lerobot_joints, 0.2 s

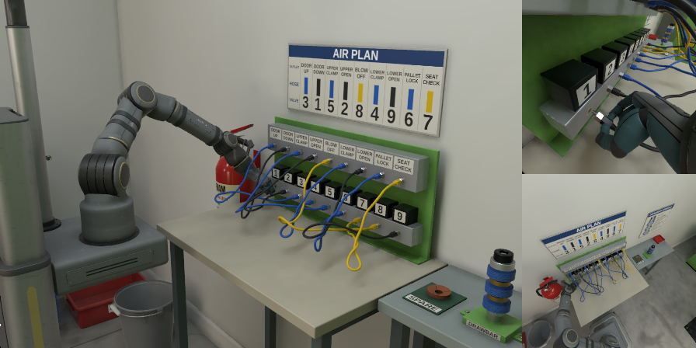R joints -47 49 -44 92 -5 27 122, 611 50 904, 52 22 -83, 10 -98 -19, 1, tips 17 29 89, 16 47 91, 5 38 52. Torso joints 554. Base. Camera -356 -1190 1426, 58 77 -28, 80 -60 0
{"j1.pos": -47.2, "j2.pos": 48.9, "j3.pos": -44.1, "j4.pos": 92.4, "j5.pos": -4.7, "j6.pos": 27.4, "j7.pos": 122.3, "grip.pos": 1, "thumb_x.pos": 16.8, "thumb_y.pos": 29.1, "thumb_z.pos": 89.3, "index_x.pos": 15.5, "index_y.pos": 47.4, "index_z.pos": 91.2, "middle_x.pos": 5.5, "middle_y.pos": 37.8, "middle_z.pos": 52.2, "t1.pos": 553.5, "forward.pos": 0.0, "left.pos": 0.0, "turn_left.pos": 0.0}

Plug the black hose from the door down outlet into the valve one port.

{"j1.pos": -45.9, "j2.pos": 48.8, "j3.pos": -43.1, "j4.pos": 92.0, "j5.pos": -4.8, "j6.pos": 26.6, "j7.pos": 120.6, "grip.pos": 0, "thumb_x.pos": 20.3, "thumb_y.pos": 53.0, "thumb_z.pos": 72.5, "index_x.pos": 20.9, "index_y.pos": 25.8, "index_z.pos": 73.9, "middle_x.pos": 5.5, "middle_y.pos": 37.9, "middle_z.pos": 52.1, "t1.pos": 553.5, "forward.pos": 0.0, "left.pos": 0.0, "turn_left.pos": 0.0}
